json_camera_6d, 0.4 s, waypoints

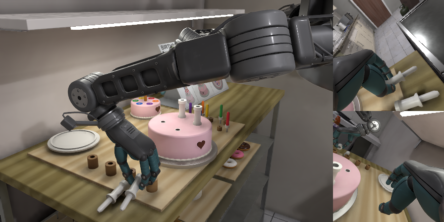R -36 -73 991, -27 96 12, -74 -13 -66, 50, tips 15 15 125, 21 79 126, 4 80 125, -12 80 122. L -65 156 658, 5 90 42, -89 -15 42, 15, tips 16 -33 124, 21 -61 126, 4 -63 126, -12 -56 121. Base. Camera 1288, 0 -94 -34
{"right": {"position": [-0.036, -0.073, 0.991], "rotation": [0.611, 0.266, -0.746, -0.744, -0.130, -0.656], "gripper": 0.050, "thumb": [0.015, 0.015, 0.125], "index": [0.021, 0.079, 0.126], "middle": [0.004, 0.080, 0.125], "ring": [-0.012, 0.080, 0.122]}, "left": {"position": [-0.065, 0.156, 0.658], "rotation": [-0.445, 0.400, -0.801, -0.894, -0.149, 0.423], "gripper": 0.015, "thumb": [0.016, -0.033, 0.124], "index": [0.021, -0.061, 0.126], "middle": [0.004, -0.063, 0.126], "ring": [-0.012, -0.056, 0.121]}, "base": [0.000, 0.000, 0.000]}

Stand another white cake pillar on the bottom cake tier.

{"right": {"position": [-0.036, -0.073, 0.991], "rotation": [0.611, 0.265, -0.746, -0.744, -0.130, -0.655], "gripper": 0.050, "thumb": [0.015, 0.015, 0.125], "index": [0.021, 0.079, 0.126], "middle": [0.004, 0.079, 0.125], "ring": [-0.012, 0.080, 0.122]}, "left": {"position": [-0.049, 0.082, 0.701], "rotation": [-0.280, 0.705, -0.652, -0.959, -0.180, 0.218], "gripper": 0.000, "thumb": [0.017, -0.052, 0.117], "index": [0.021, -0.049, 0.122], "middle": [0.005, -0.054, 0.123], "ring": [-0.012, -0.057, 0.121]}, "base": [0.000, 0.000, 0.000]}
